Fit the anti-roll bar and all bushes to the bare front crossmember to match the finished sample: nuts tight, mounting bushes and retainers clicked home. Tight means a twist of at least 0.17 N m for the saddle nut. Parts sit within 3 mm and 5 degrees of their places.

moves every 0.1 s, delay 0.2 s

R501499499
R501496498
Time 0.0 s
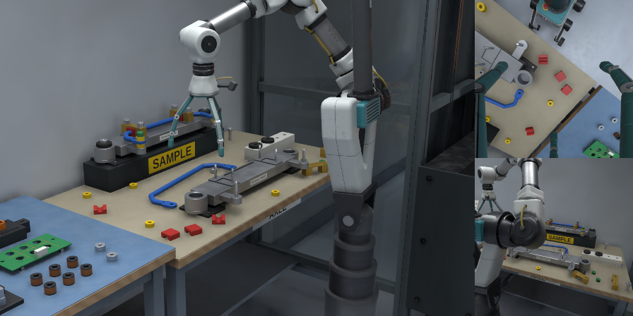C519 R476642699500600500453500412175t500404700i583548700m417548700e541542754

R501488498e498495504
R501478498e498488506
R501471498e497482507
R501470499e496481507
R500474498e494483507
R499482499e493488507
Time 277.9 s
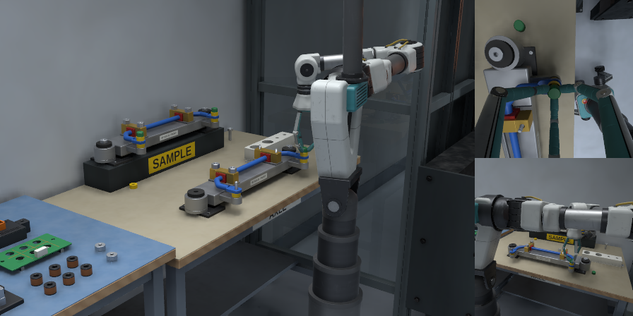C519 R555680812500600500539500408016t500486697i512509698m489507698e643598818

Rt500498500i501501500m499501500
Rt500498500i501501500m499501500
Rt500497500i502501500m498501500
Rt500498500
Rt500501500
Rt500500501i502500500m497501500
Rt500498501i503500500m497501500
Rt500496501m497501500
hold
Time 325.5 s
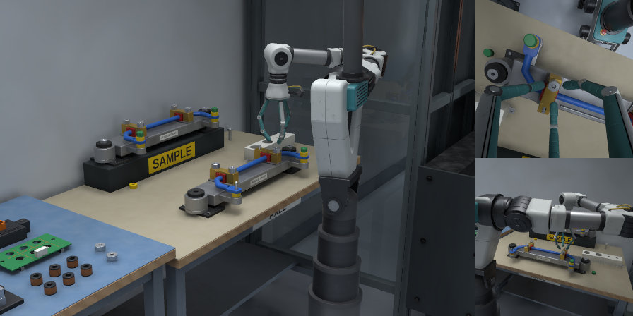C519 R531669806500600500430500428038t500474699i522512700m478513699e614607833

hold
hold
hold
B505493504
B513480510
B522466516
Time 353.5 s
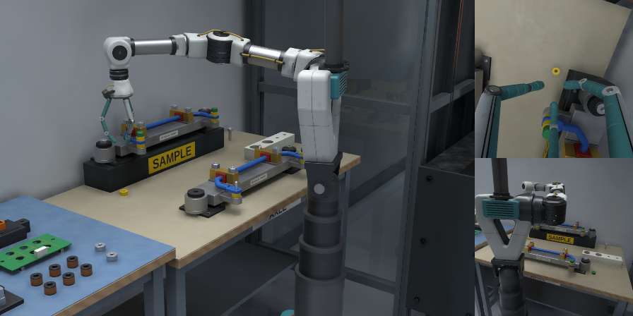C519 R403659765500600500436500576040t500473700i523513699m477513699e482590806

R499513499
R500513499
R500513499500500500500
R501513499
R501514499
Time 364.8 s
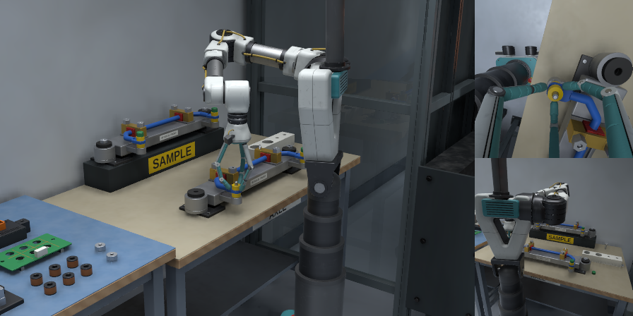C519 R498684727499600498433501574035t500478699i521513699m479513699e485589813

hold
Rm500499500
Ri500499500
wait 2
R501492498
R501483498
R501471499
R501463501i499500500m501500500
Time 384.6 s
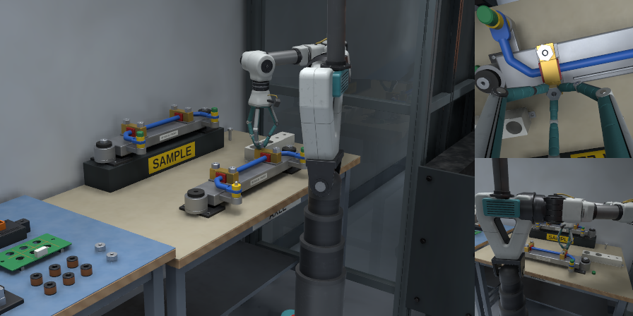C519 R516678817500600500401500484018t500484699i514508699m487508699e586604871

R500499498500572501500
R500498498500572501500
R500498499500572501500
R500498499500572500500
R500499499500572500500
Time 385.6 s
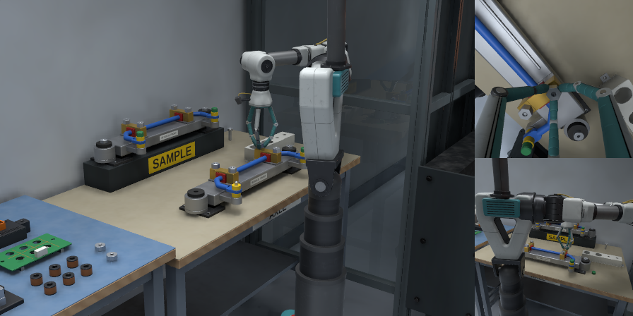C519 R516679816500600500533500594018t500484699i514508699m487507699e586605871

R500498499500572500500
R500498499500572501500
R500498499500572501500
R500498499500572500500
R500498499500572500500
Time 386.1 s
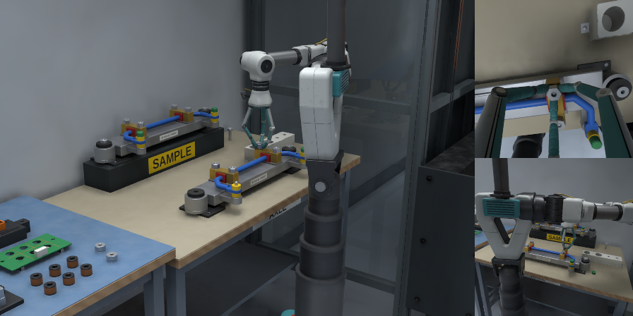C519 R516679816500600500598500519018t500485699i514508699m486508699e586605871

R500498499500573500500
R500498499500573500500i485490494m515489493e504497500
R501498499500572500500
R500498499500572500500
R501498499500572500500
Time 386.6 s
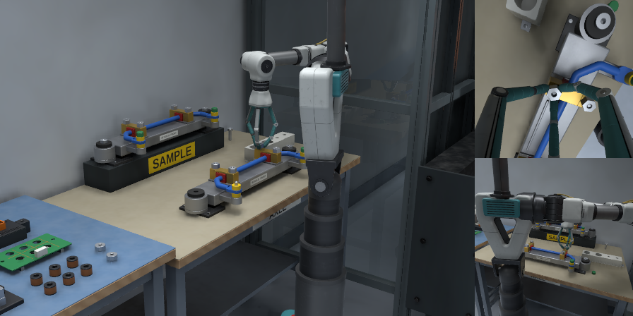C519 R516679816500600500565500424018t500485698i514508699m487508699e586605871

R501498499500572500500
R501498499500560500500
R500498499500538500500
hold
hold
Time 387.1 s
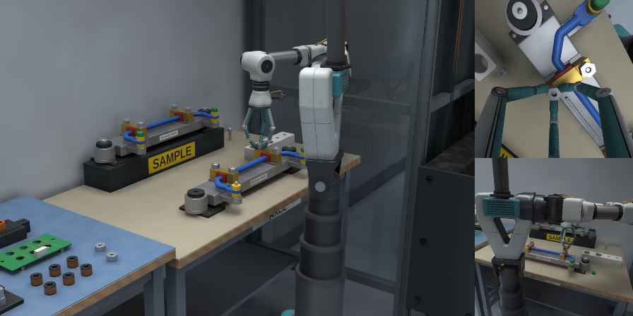C519 R516679816499600500474500403018t500485698i514508699m487508699e586605871

hold
hold
R501498498500523500500
R501498498500542500500t500509497i488493495m511491495
R501498499500542500500t500503499i496498499m504497499
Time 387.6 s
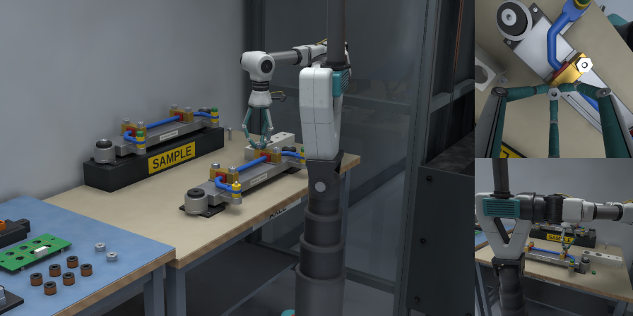C519 R516679816500600500466500406018t500484698i514508699m487508699e586605871

R501498499500525500500t500499500i501500500m500501500
Rt500499500i501501500m499501500
Rt500498500i501501500m498501500
Rt500498500i501501500m498500500
Rt500494500i505503500m495502500
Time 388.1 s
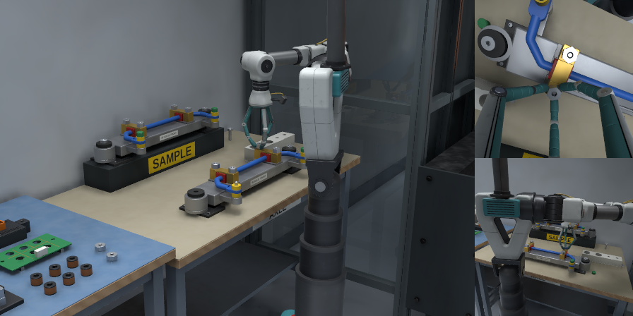C519 R516679817499600500431499428023t500483699i516509700m486509699e586605871

Ri505503500m494503500
Rt500495501i504503500
hold
hold
Rm499500500
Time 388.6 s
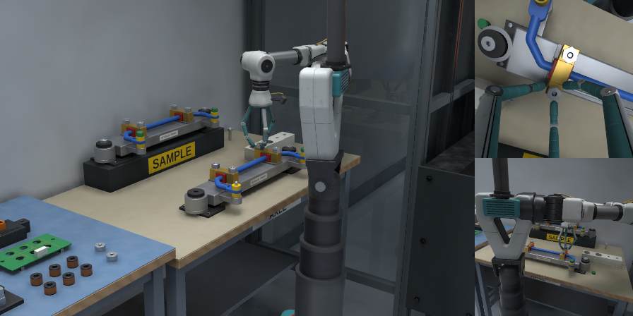C519 R516678817499600500431499428036t500475700i521512700m479512699e586605871

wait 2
R500499498501477500500
R500499498501454500500
R500499498501435500500
R500498498500429500500
R501498498500428500500
R501499499500428500500
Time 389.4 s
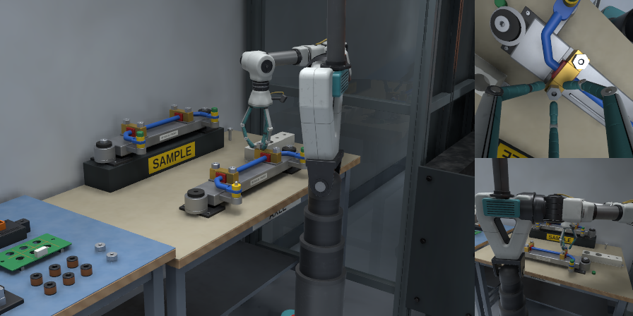C519 R516679817500600500465500407037t500475700i522513700m478512699e586605871

R501499499501428500500
R500499499501428500500
R500499498501428500500
R500499498500428500500
R500499498500428500500
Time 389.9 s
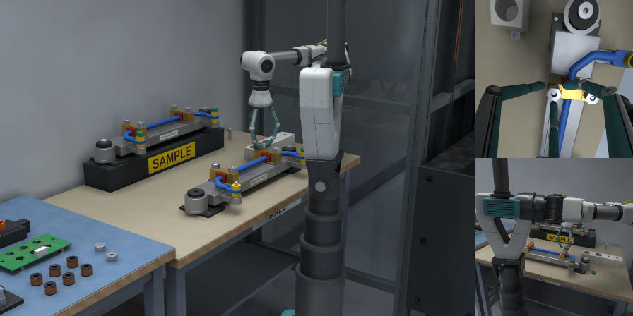C519 R516678817499600500563500422037t500475700i522513700m478512699e586605871

R501498499500428500500
R501499499500428500500
R501499499501428500500e505496500
R500499498501427500500
R500498498500427500500
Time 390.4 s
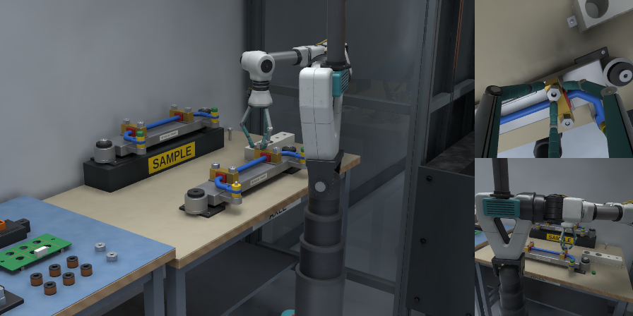C519 R516678817500600500599500515037t500475700i522513700m478512699e586606871

R500499498500428500500
R501499499500428500500
R501499499500428500500
R501499498500428500500
R500499498500428500500
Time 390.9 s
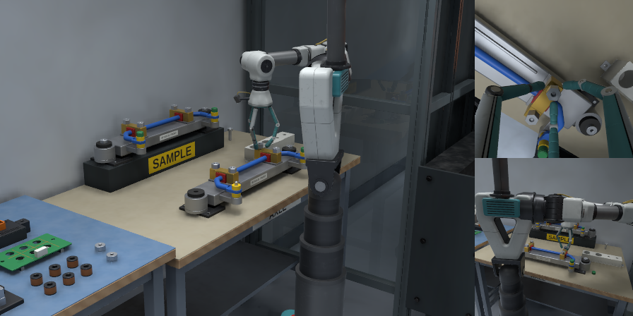C519 R516678817500600500537500593037t500475700i522513700m478512699e586605871

R500499498500428500500
R500498499501428500500
R500498499501428500500
R501499499501428500500
R501499498500431500500
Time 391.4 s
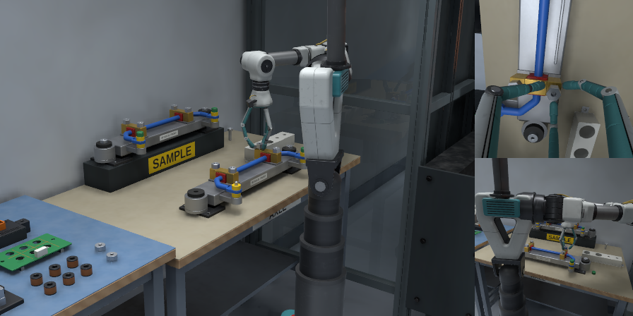C519 R516678816500600500438500578037t500475700i522513700m478512699e586606871

R501499498500451500500
R500499498500473500500
hold
Rt500503500i497498500m502499500
Rt500505500i495497500m507496500
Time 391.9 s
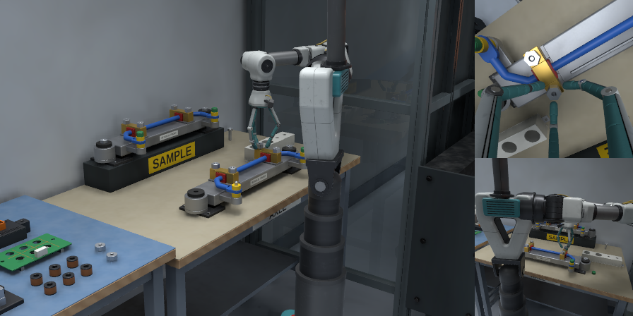C519 R516678816499600500400499506037t500475700i522513700m478512699e586606871

Rt500506500m508495500
Rt500505500i495497500m504498500
Rt500501500i498499500
Rt500506498i493496498m506497498
Rt500510497i488493496m512493496
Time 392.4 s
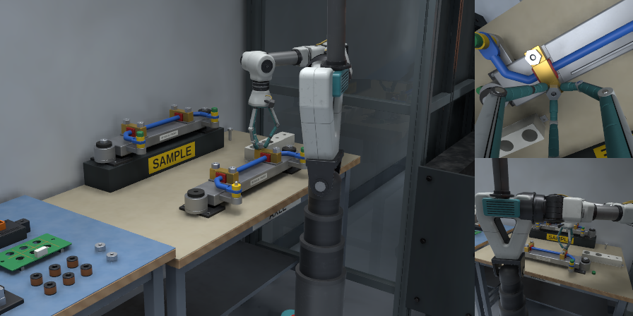C519 R516678816499600500400499505024t500481700i516510700m485508699e586606871

Rt500511497i487493495m512493496
R501498499500504500500
R501498499500523500500m511494496e504495500
R500498499500546500500i488493495m512493496
R500498499500563500500t500509497i487492495
R500499498500570500500m512492496
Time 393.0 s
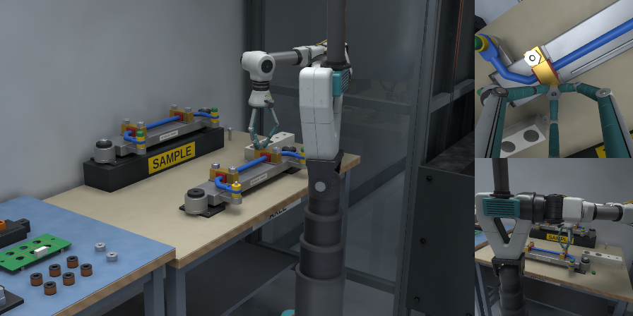C519 R516679816499600500401499511019t500484699i514508699m487508699e586606871

R500498498500572500500t500510497i486493495
R500498498500572500500t500512496i484492494m513491494
R500498498500572500500t500513496i483492494m515490494
R500498498500572501500
R500498498500572501500
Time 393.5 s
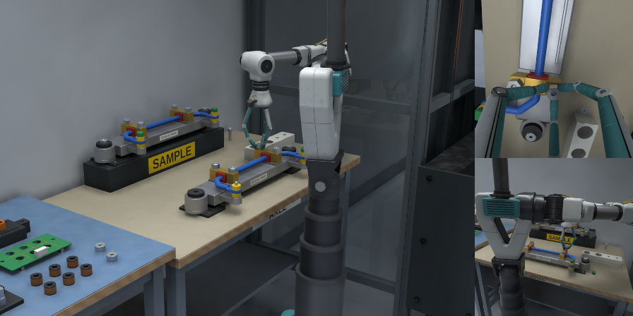C519 R516679817500600500452500588018t500484699i514508699m487508699e585605871

R500498499500572501500
R500498499500572500500
R500498499500573500500
R500498499500573500500
R500498499500573500500i484491493m516489493
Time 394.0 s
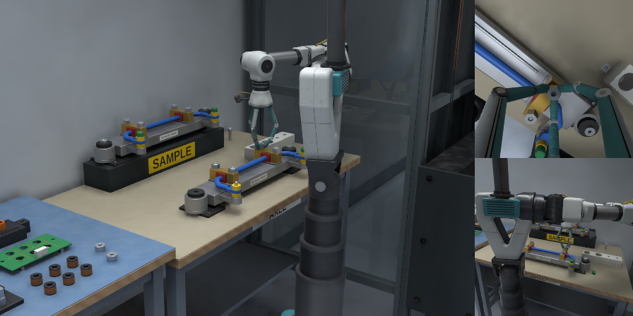C519 R516679816500600500552500586018t500484699i513508699m487508699e586606871

R500498499500572500500
R500498499500572500500e504495500
R500498498500572500500
R500498499501572500500
R500498499501572500500
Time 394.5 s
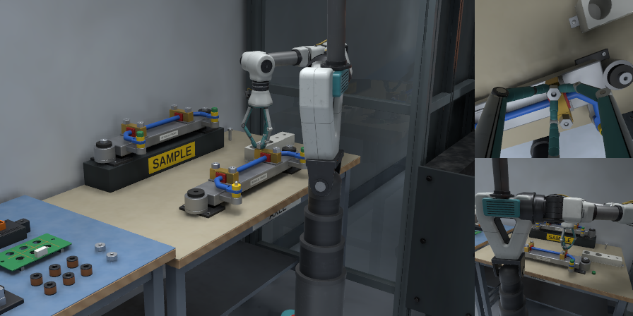C519 R516679816500600500600500498018t500484699i513508699m487508699e586606871

R500498499500572500500
R500498499500573501500
R501498499500573501500
R501498499500572500500
R500498499500572500500
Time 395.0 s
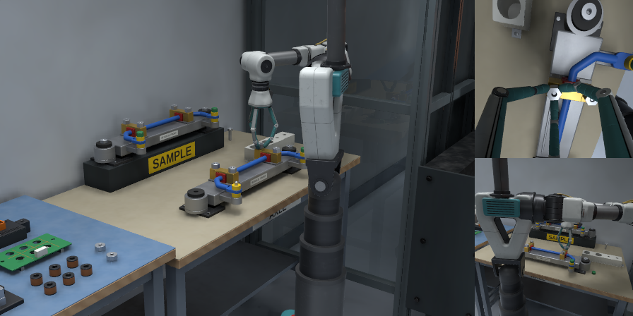C519 R516679816500600500549500413018t500485699i514508699m487508699e586605871

R500498499500572500500
R500498498500569500500t500509497i487493495m512491495
R500498498500549500500t500503499i495498499m504497499
R500498498500527500500t500499500i500501500m499500500
Rt500499500i501501500m499501500
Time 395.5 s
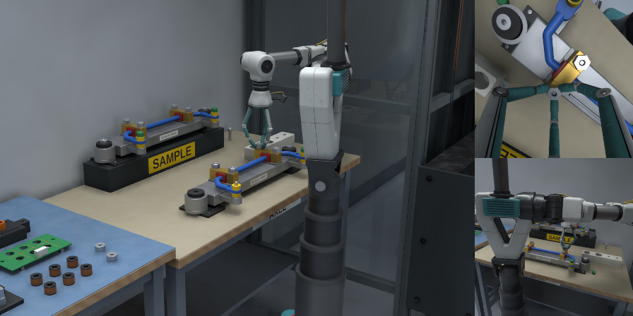C519 R516679816499600500449500414018t500485699i514508699m487508699e586606871

Rt500499500i501501500m498501500
R501498499t500498500i501501500m498501500
Rt500495500i504503500m495503500
Rt500493500i506503500m494503500
Ri505503500m494502500
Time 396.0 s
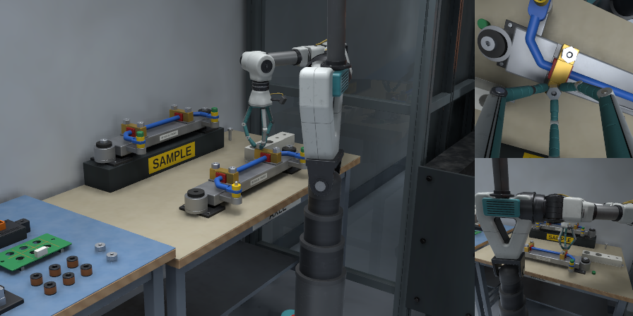C519 R516678816500600500431500428024t500482699i516509700m485510699e586606871

hold
hold
hold
R500499498500477500500
R500499498500454500500
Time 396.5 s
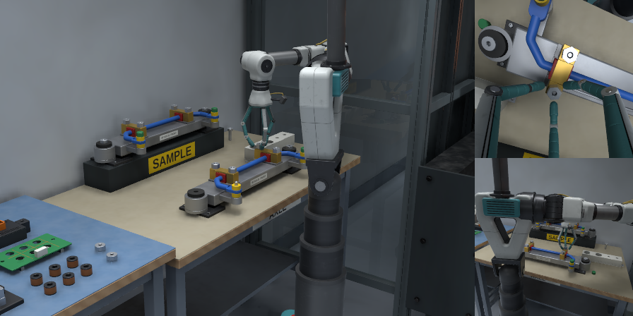C519 R516678817500600500431500428038t500475699i522513700m478512699e586606871

R500499498500436500500
R501499498500431500500
R501499498501430500500
R501499499501430500500
R500499499501429500500
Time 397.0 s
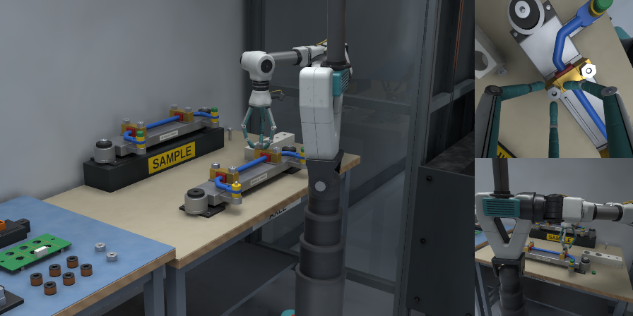C519 R516678816500600500493500400038t500475699i522513700m478512699e586606871

R500499499500429500500
R500499498500429500500
R501499498500430500500
R501498498501430500500
R501498498501429500500
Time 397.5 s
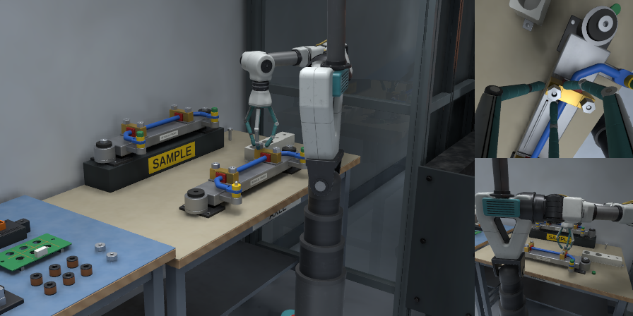C519 R516679817500600500582500442038t500475699i522513700m478512699e586606871

R500499498500429500500
R500499499500429500500
R500499499500430500500
R501498499500430500500
R501499498500429500500
